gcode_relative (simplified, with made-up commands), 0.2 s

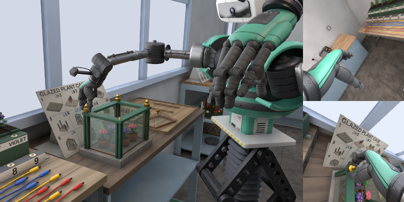R 573 -226 213, 0 -1 -100, 45 -89 1, 22, tips 14 28 124, 24 67 125, 6 63 125, -10 43 56, -22 42 51. L 301 485 449, -1 0 -100, -91 -42 0, 96, tips 15 12 123, 21 -106 124, 4 -106 125, -13 -107 122, -28 -104 102. Base. Camera 527 887 550, -19 -95 -26, -98 18 5

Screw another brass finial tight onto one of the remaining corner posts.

T1 G91 G1 X0.7 Y-0.2 Z-0.8 A0.4 B0.2 C24.6 S32.9
T1 M100 (thumb) 0.7 -5.3 0.1
T1 M100 (index) 0.0 2.4 0.0
T1 M100 (middle) 0.9 8.4 0.2
T1 M100 (ring) 0.4 -3.4 4.0
T1 M100 (little) 0.6 -2.0 5.1
